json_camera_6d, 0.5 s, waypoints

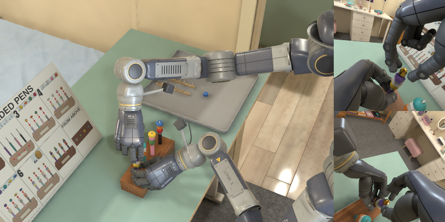R -85 116 1245, -4 66 75, 4 75 -66, 16, tips 15 31 124, 24 63 125, 6 62 125, -10 42 63, -22 40 57. L -87 169 1295, -68 9 73, 56 -58 59, 6, tips 15 -36 124, 21 -56 125, 4 -58 125, -12 -52 122, -27 -53 109. Base. Camera 1111, 0 -72 -70
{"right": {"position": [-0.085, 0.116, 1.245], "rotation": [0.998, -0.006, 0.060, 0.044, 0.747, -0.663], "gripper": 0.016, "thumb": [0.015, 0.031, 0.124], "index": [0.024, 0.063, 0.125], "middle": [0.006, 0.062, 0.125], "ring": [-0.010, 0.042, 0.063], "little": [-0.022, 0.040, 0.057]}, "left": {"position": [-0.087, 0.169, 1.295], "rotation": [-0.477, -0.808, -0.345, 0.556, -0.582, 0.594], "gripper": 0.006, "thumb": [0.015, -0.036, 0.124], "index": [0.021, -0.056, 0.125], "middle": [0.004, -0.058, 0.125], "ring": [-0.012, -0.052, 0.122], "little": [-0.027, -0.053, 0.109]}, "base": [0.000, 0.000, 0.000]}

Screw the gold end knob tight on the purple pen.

{"right": {"position": [-0.086, 0.116, 1.248], "rotation": [0.999, -0.030, 0.034, 0.045, 0.696, -0.717], "gripper": 0.017, "thumb": [0.015, 0.031, 0.124], "index": [0.024, 0.063, 0.125], "middle": [0.006, 0.062, 0.125], "ring": [-0.010, 0.040, 0.066], "little": [-0.021, 0.040, 0.059]}, "left": {"position": [-0.087, 0.169, 1.295], "rotation": [-0.476, -0.809, -0.346, 0.556, -0.581, 0.594], "gripper": 0.000, "thumb": [0.015, -0.047, 0.121], "index": [0.020, -0.049, 0.122], "middle": [0.004, -0.050, 0.123], "ring": [-0.012, -0.052, 0.122], "little": [-0.027, -0.052, 0.109]}, "base": [0.000, 0.000, 0.000]}
